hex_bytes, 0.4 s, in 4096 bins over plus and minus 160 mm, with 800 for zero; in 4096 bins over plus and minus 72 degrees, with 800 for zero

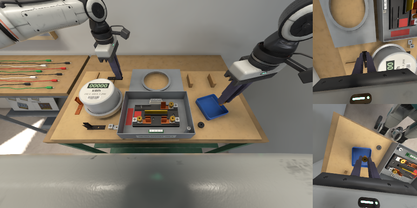R 267 333 234, 0 100 1, -96 0 -27, 22. L -189 365 407, 0 100 0, 0 0 -100, 12. Base. Head 0 57. Camera 475, 0 84 54, 100 0 0

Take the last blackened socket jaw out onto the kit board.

800800800800800800FFF7FC802B18800800800FFF800800800800800
